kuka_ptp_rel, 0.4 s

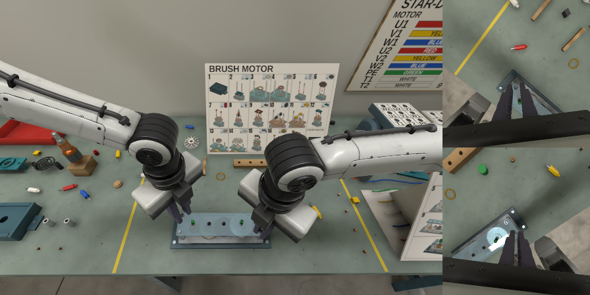R joints 80 33 -93 129 78 -89 141, 301 -94 73, 0 0 -100, -70 -72 0, 8. L joints 109 26 -121 122 94 -62 140, 341 97 73, 0 0 -100, 76 -65 0, 18. Torso joints 383. Base. Head 0 48. Camera 148 0 530, 67 0 -74, 0 -100 0

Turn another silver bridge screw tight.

R: PTP_REL {A1 -0.02, A2 0.29, A3 0.09, A4 0.06, A5 0.20, A6 0.14, A7 -0.03}
R: GRIP(17.7)
L: PTP_REL {A1 0.02, A2 -0.03, A3 0.04, A4 0.02, A5 0.00, A6 -0.05, A7 0.40}
L: GRIP(0.0)
